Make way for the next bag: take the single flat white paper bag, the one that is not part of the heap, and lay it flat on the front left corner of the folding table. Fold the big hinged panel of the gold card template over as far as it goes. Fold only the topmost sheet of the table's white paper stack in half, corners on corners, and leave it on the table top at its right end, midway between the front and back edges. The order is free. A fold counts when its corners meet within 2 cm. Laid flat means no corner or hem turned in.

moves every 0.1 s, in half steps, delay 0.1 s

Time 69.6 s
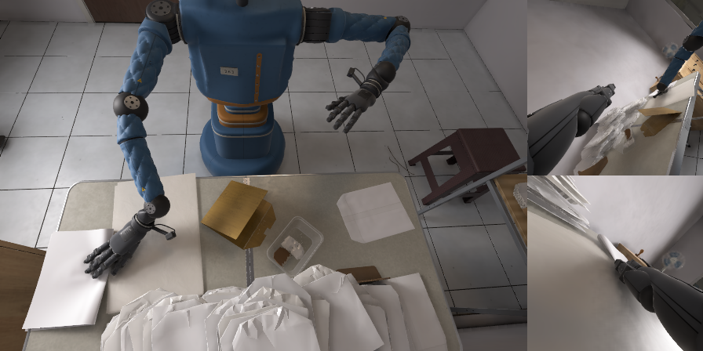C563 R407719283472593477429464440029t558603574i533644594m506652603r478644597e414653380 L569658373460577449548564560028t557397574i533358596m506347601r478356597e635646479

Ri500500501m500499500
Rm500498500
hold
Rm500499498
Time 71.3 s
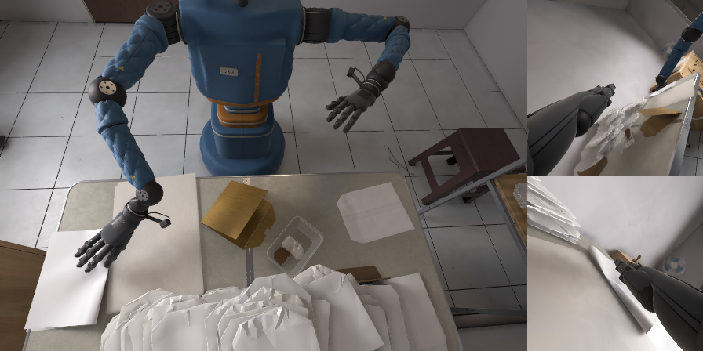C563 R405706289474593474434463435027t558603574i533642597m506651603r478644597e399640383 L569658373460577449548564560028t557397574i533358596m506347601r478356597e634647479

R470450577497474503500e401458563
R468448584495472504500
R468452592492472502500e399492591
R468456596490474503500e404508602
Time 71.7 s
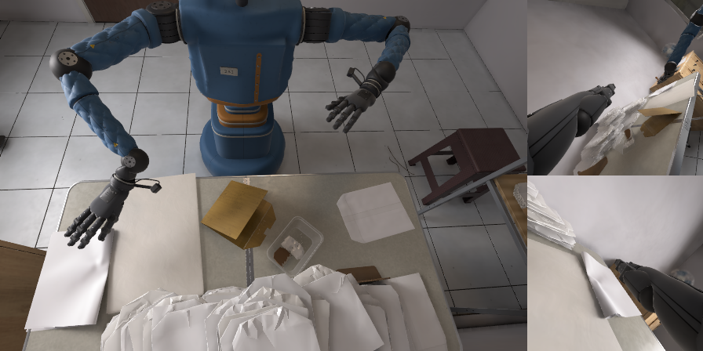C563 R399695305477591465449458425029t558603574i533643596m506653601r478644597e377631397 L569658373460576449548564560028t557397574i533358596m506347601r478356597e634647479

R468458596490476503500
R470464598490478503500
R473464599490478503500
R473464601489476504500
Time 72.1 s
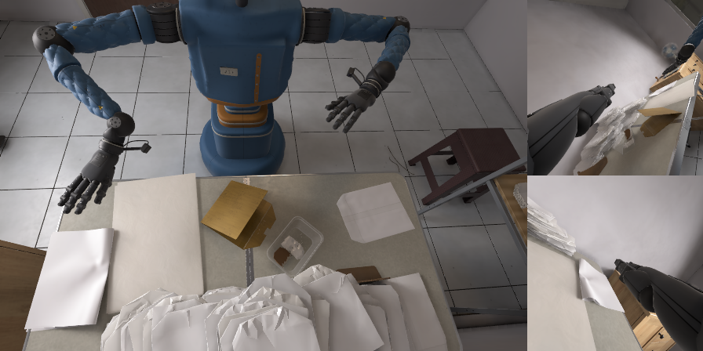C563 R393686326482587454465451420029t558603574i533643596m506653601r478644597e357634422 L569658373460577450548564560028t557397574i533358596m506347601r478356597e635647479

R471464600489476504500
R471464600489478504500
R471464600490478501500e503556661
R470466598490476501500e519544664
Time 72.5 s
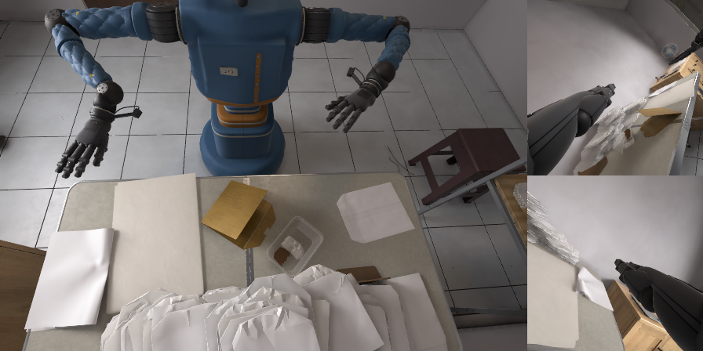C563 R387679347489582444481443420029t558603574i533643596m506653601r478644597e349644456 L569657373460577449548564560028t557397574i533358596m506347601r478356597e635647479

R470466598489476504500e537522656 Le501498496
R472466597489478504500
R481474565492486502500
R491488526498494501500
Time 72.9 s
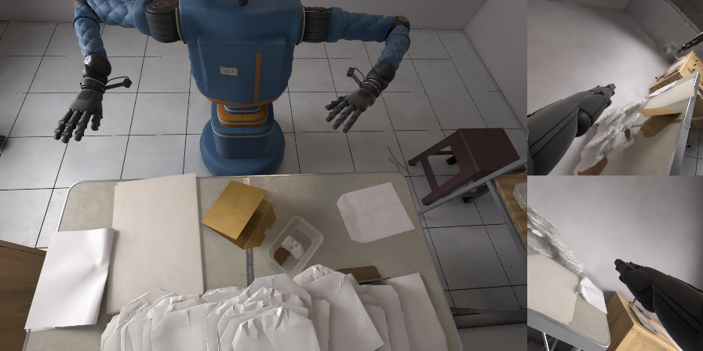C563 R382671368497577436496436423029t558603574i533643596m506653601r478644597e357649491 L569658373460577449548564560028t557397574i533358596m506347601r478356597e635647478

hold
hold
hold
hold
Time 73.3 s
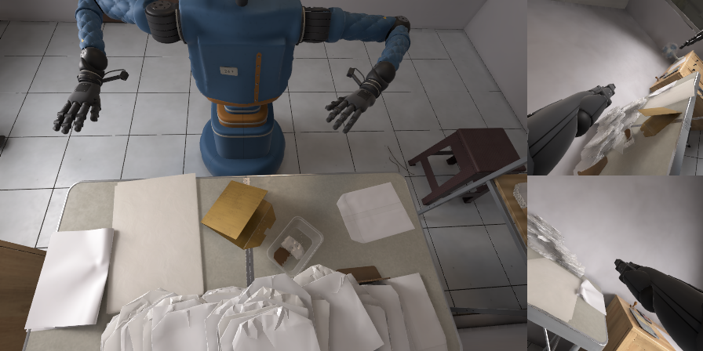C563 R381670371499577436498436423029t558603574i533643596m506653601r478644597e359647495 L569658373460577450548564560028t557397574i533358596m506347601r478356597e635647478

R499498503
hold
R498498501
hold
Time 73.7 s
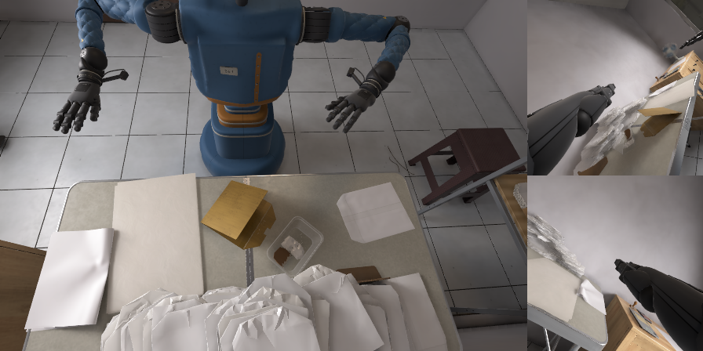C563 R381670371499577436498436423029t558603574i533643596m506653601r478644597e359647496 L569658373460577449548564560028t557397574i533358596m506347601r478356597e635647478

hold
hold
hold
hold
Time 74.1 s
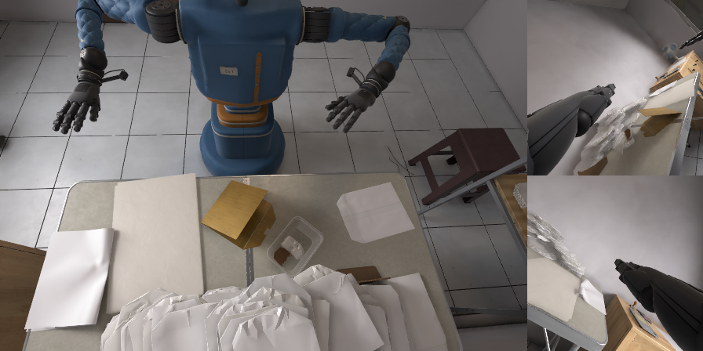C563 R380670371499577436498436423029t558603574i533643596m506653601r478644597e359647495 L569658373460577449548564560028t557397574i533358596m506347601r478356597e635647478

done
